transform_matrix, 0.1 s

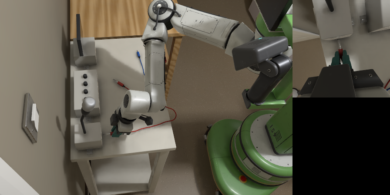R 803 76 47, 32 2 -95, 7 -100 0, 12. Base. Camera 792 548 1024, -10 -54 -84, -99 8 7
matrix: 0.946 0.065 0.318 0.803 0.061 -0.998 0.023 0.076 0.319 -0.002 -0.948 0.047; gripper: 0.012
base: 0.000 0.000 0.000

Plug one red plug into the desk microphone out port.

matrix: 0.946 0.065 0.319 0.812 0.061 -0.998 0.023 0.076 0.320 -0.002 -0.948 0.048; gripper: 0.000
